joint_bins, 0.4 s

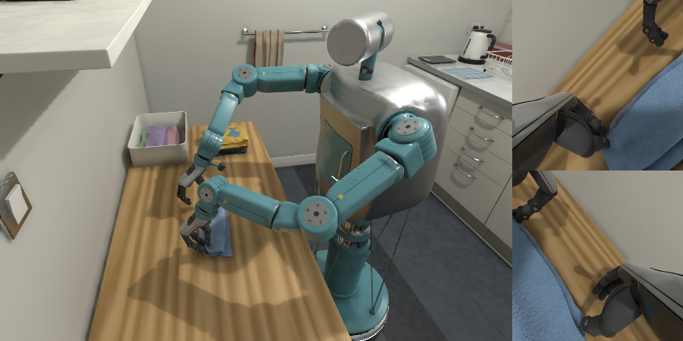R joints 100 20 -121 78 67 -45 67, 601 -108 47, -14 -2 -99, 98 13 -14, 42, tips 15 19 124, 22 75 125, 4 75 125. L joints 68 17 -64 68 45 -75 36, 601 111 40, -26 4 -96, -95 14 27, 1, tips 14 -33 125, 21 -49 125, 4 -49 126. Torso joints 278. Base. Camera 613 806 772, -21 -80 -56, -97 25 0

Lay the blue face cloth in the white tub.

133 131 130 134 130 123 127 112 128 128 128 128 128 128 128 128 128 128 128 128 128 128 128 128 0 128 128 128 128 128 128 128 128 128 128 128 128 128
